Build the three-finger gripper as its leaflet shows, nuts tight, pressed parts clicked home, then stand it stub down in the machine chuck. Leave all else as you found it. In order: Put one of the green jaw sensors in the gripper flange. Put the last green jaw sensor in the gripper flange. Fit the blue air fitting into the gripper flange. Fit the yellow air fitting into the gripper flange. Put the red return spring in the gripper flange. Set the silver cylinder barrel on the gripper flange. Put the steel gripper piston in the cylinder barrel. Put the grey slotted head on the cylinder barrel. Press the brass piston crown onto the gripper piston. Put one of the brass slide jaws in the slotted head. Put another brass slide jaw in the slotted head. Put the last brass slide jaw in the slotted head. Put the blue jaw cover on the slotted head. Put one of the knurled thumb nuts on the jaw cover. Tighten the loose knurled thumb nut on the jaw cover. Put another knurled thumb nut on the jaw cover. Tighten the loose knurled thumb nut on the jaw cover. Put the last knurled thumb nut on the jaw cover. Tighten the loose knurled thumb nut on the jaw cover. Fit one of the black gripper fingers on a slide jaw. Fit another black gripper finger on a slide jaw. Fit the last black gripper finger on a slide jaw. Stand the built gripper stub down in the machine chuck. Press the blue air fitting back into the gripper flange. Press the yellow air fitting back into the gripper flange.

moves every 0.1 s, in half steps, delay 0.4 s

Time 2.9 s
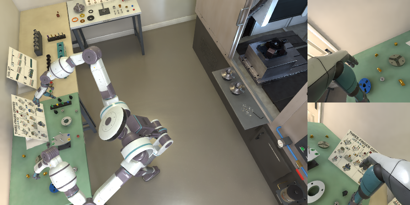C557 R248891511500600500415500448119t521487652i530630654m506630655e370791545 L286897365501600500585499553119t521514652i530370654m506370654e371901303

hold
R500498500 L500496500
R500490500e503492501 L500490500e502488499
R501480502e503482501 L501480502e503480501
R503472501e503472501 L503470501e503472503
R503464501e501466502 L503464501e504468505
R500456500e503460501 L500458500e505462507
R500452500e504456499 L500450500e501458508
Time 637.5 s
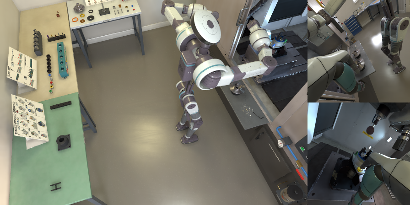C557 R735876657520598498598480496081t521487652i521623655m508554593e697832543 L628897681504600502465499594019t522469653i523415655m509445593e513821717

R513500501481494490500t500511500i500493500
R513498501481494490500t500511500i500490500
R513498501481496490500t500511500i500489500
R513498501483496490500t500510500i500489500e493480520
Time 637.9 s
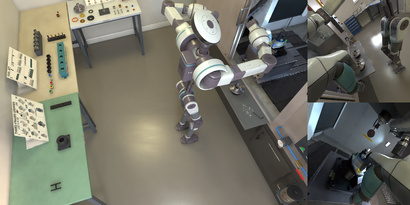C557 R736875657525596489597475501062t522501653i522613655m508554593e696829547 L628897681504600502465499594019t522469653i523415655m509445593e513821717

R517500500483494490500t500509500i500489500e494480517
R515498500483494490500t500509500i501489500
R514500498484496491500t500509500i501489500
R514498498484496493500t500509500i501495500e494506513
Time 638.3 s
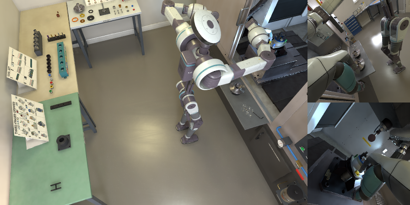C557 R740875657532592476595469508043t522515653i522602655m508554593e694826552 L628897681504600502465499594019t522469653i523415655m509445593e513821717

R517498500487496494500t500502500i500495500e495514509
R515500500489496494500t500503500e495516509
R514500498491498495500t500501500e496512506
R512500497492498497500t500507499i501493499m500500498e495514504
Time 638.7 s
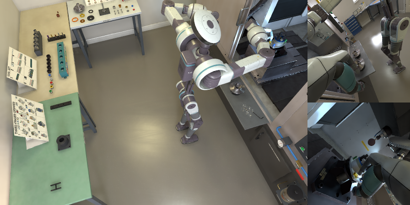C557 R743874656539586466592464516025t522526653i522589655m508554593e693823555 L628897681504600502465499594019t522469653i523415655m509445593e513821717

R510498498494498496500t500502500i500499500m500501500e496516501
R509498501497498497500m500500501e496514501
Rm500500501
hold
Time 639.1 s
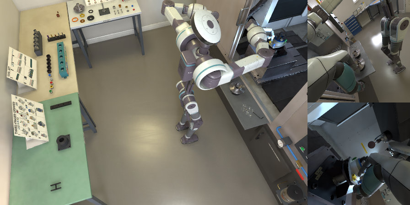C557 R747874656543581460590462521018t522531653i523584655m509554593e692825557 L628897681504600502465499594019t522469653i523415655m509445593e513821717

R502500499499500498500
hold
hold
R501500502
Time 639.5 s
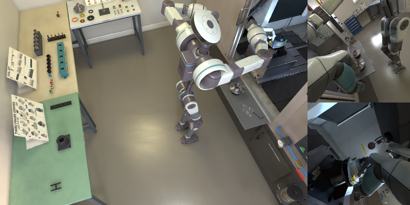C557 R748874656545579458589461523015t521533653i523583655m509554593e691828557 L628897681504600502465499594019t522469653i523415655m509445593e513821717

R503502503
R504506505
R504508505
R504510505
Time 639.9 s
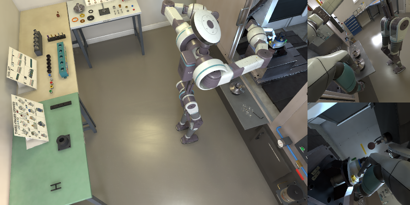C557 R749874655545578458589461523016t521533653i523583655m509554593e691828558 L628897681504600502465499594019t522469653i523415655m509445593e513821717

R503510503
R503510501
R503508501
R500506500
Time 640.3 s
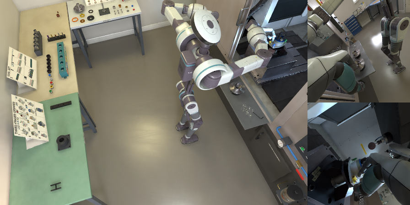C557 R749875656545578458589461523016t521533653i523583655m509554593e690829559 L628897681504600502465499594019t522469653i523415655m509445593e513821717

R500506500i500501500
hold
hold
hold
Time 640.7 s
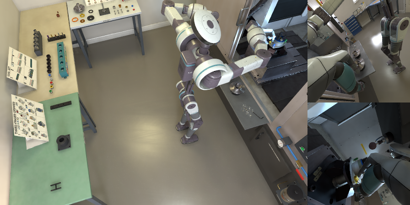C557 R750877657546578458589461523016t521533653i523582655m509554593e690830559 L628897681504600502465499594019t522469653i523415655m509445593e513821717

R498502501
R499502503
R497502503
R497500503
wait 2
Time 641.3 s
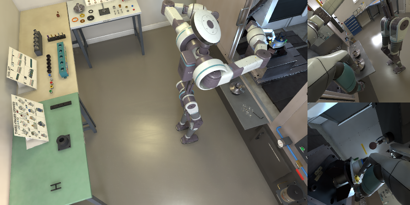C557 R750877657546578458589461523016t521533653i523583655m509554593e690830559 L628897681504600502465499594019t522469653i523415655m509445593e513821717

hold
Rt500504500i500497500
Rt500506500i500495500
hold
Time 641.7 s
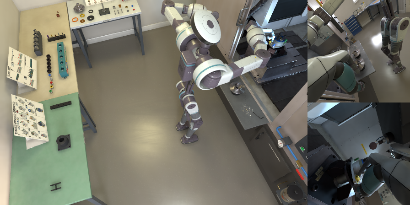C557 R750878657545578458589461523016t521533653i523583655m509554593e690830560 L628897681504600502465499594019t522469653i523415655m509445593e513821717

Rt500505500i500501500
Rt500505500i500502500
hold
Rt500505500
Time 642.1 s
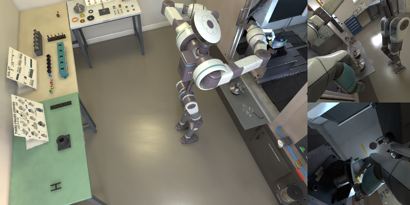C557 R750878657545578458589461523014t521534653i523582655m509554593e690830560 L628897681504600502465499594019t522469653i523415655m509445593e513821717

Rt500505500
Rt500505500
Rt500505500
Rt500501499i500497499
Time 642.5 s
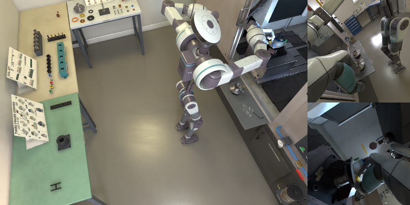C557 R750878657545578458589461523006t522542653i523581655m509554593e690830560 L628897681504600502465499594019t522469653i523415655m509445593e513821717

Rt500504498i500494499m500500497
Rt500504498i501494499m500499496
hold
Rt500502500i500499500m500500496
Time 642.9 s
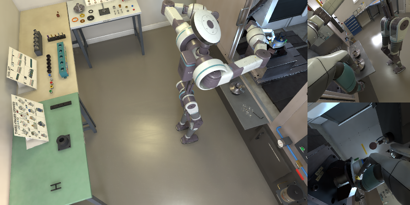C557 R749878657545578458589461523001t522546654i523581655m509554593e690830560 L628897681504600502465499594019t522469653i523415655m509445593e513821717

Rm500500496
hold
Ri500497499m500500498
hold
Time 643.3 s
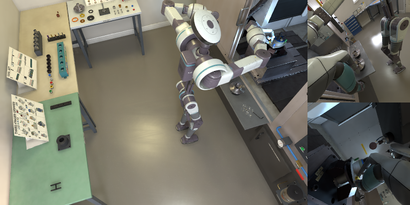C557 R750877657545578458589461523000t521548653i524578654m509554589e690830560 L628897681504600502465499594019t522469653i523415655m509445593e513821717

hold
hold
Rt501503499
hold
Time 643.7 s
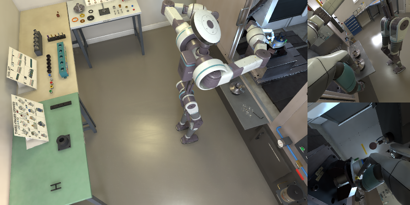C557 R749877657545578458589461523000t521548653i523578655m509554586e690830560 L628897681504600502465499594019t522469653i523415655m509445593e513821717

Rm500501499
hold
hold
Ri501497499m500500499
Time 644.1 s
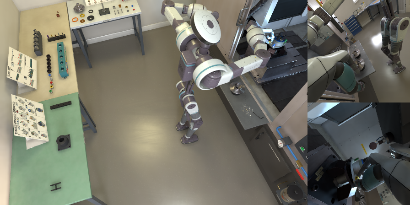C557 R749877657545578458589461523000t521548653i523578654m509554585e690830560 L628897681504600502465499594019t522469653i523415655m509445593e513821717

R500498500t501503499
R500496500m500500499
R500492500i500496500m500500499
R496488500t500504499
R494486500m500500499
R494484500
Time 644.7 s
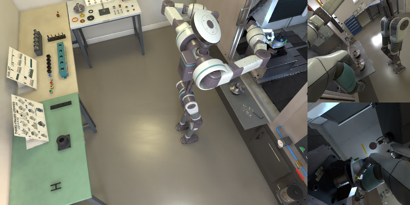C557 R749877657545578458589461523000t522548653i524578654m509555584e690830560 L628897681504600502465499594019t522469653i523415655m509445593e513821717

R493482499t501505499i501495499m500500499
R491482499
R493484499
R496488500t501506498m500500499
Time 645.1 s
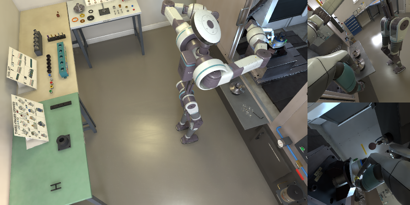C557 R749875657546579458589461523000t522548653i523577655m509555583e690829559 L628897681504600502465499594019t522469653i523415655m509445593e513821717

R497492499i500495498
R498496501
hold
hold
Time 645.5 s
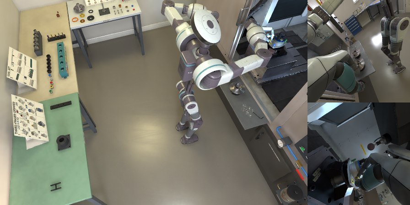C557 R747872657546578458589461523000t522549653i524577655m509555582e690828559 L628897681504600502465499594019t522469653i523415655m509445593e513821717

hold
R499500498504502499500
R499498496510504498500
R499498496516504496500
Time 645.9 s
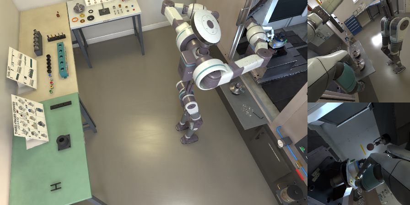C557 R747870657545578458589461523000t522549653i523577654m509555581e690827559 L628897681504600502465499594019t522469653i523415655m509445593e513821717

R500498494519506494500e509504484
R500498494521508494500
R498496494523508493500
R496498495523508493500
R500498494523508493500
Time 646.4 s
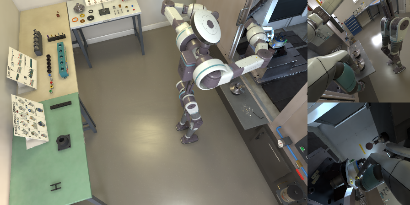C557 R746870657546580462589458519000t522549653i523577654m509555581e691828557 L628897681504600502465499594019t522469653i523415655m509445593e513821717

R500498494524508495500
R498500494526510494500
R499498496526510494500
R500500496524510495500
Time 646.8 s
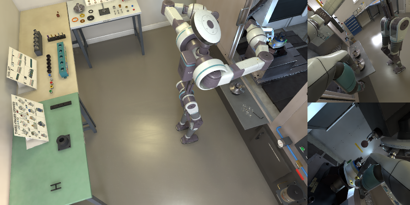C557 R746870656548583474587451506000t522549653i523577654m509555581e693831553 L628897681504600502465499594019t522469653i523415655m509445593e513821717

R500500496524512495500
R499500496526512494500e501516491
R499502496524512495500
R500500496523512493500
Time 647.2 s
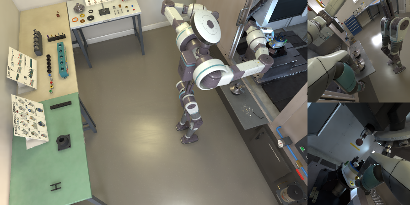C557 R746869656551585486585448491000t522549653i523577654m509555581e694835550 L628897681504600502465499594019t522469653i523415655m509445593e513821717

R500500496524512495500
R500502496526512494500
R500502496526514494500
R501502497524514495500
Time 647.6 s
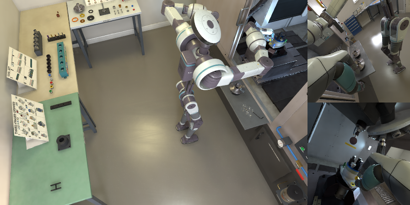C557 R746869655553585498582448475000t522549653i523577654m509555581e694839548 L628897681504600502465499594019t522469653i523415655m509445593e513821717

R501502497524514495500
R501504497524516495500e491518504
R502502499526516494500
R500502500526516494500e494504507
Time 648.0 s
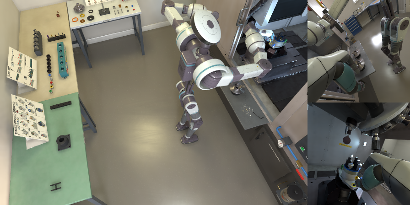C557 R746869655557582509577451458000t522549653i523577654m509555581e693844547 L628897681504600502465499594019t522469653i523415655m509445593e513822717

R500506500524516495500e499492507
R502502499524518495500e502484510
R502502499524518495500e500484511
R502504499526518494500e498486512
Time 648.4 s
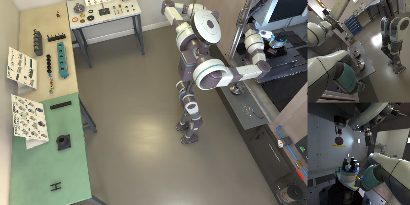C557 R747869655561577517569458442000t522549653i523577654m509555581e691849548 L628897681504600502465499594019t522469653i523415655m509445593e513821717

R503502501526518494500e497486514
R503504501524520495500
R503504501524520495500
R503506501524518495500
